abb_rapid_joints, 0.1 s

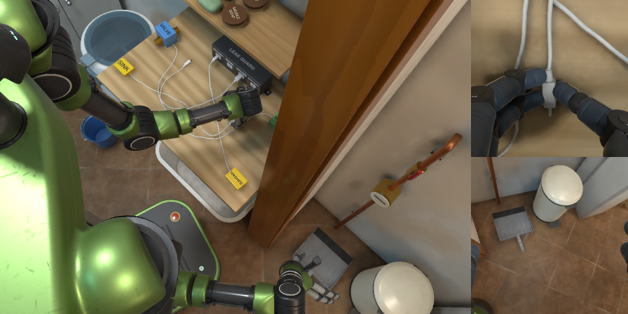R joints 37 -15 119 37 -95 41, 438 -381 142, 59 -26 -76, 0 -95 32, 126, tips 0 -75 146, 12 74 147, -12 74 147. L joints -9 10 77 -38 -101 -72, 505 222 16, 0 0 -100, -21 98 0, 5, tips 0 11 144, 12 -11 146, -12 -11 146. Torso joints 677. Base. Camera 180 -324 1271, 19 31 -93, 87 -49 2
T_ROB_R: MoveAbsJ [37.1,-14.9,119.3,37.3,-94.9,41.1], vmax, fine, tool0;
T_ROB_R: g_MoveTo 126.1;
T_ROB_R: Set_thumb [0.0,-74.9,145.6];
T_ROB_R: Set_index [11.5,73.6,146.7];
T_ROB_R: Set_middle [-11.5,73.6,146.7];
T_ROB_L: MoveAbsJ [-8.7,10.2,76.8,-37.6,-100.8,-71.9], vmax, fine, tool0;
T_ROB_L: g_MoveTo 5.3;
T_ROB_L: Set_thumb [0.0,11.5,144.3];
T_ROB_L: Set_index [11.5,-11.1,146.4];
T_ROB_L: Set_middle [-11.5,-10.7,146.2];
Set_torso [676.6];
Set_base [0.0,0.0,0.0];

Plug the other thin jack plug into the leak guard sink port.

T_ROB_L: MoveAbsJ [-8.7,9.9,78.1,-37.7,-101.5,-72.5], vmax, fine, tool0;
T_ROB_L: g_MoveTo 0.0;
T_ROB_L: Set_thumb [0.0,-8.6,134.6];
T_ROB_L: Set_index [11.5,6.0,139.1];
T_ROB_L: Set_middle [-11.5,5.5,138.9];
Set_base [0.0,-0.1,0.0];
